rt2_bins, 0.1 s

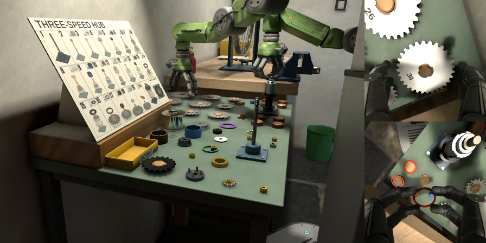R 326 13 909, 0 0 -100, 10 99 0, 22, tips 19 -21 129, 18 18 129, -18 16 129, -18 -18 129. L 638 224 829, -1 0 -100, 99 15 -1, 126, tips 18 74 146, 18 -74 147, -18 -74 146, -18 74 147. Base. Camera -541 928 1111, 82 -49 -30, -51 -86 1

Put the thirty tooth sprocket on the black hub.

0 128 128 128 128 128 128 241 128 128 128 128 128 128 128 128 128 128 128 128 128 128 127 128 128 128 0 128 128 128 128 128 128 128 128 128 128 128 128 128 128 128
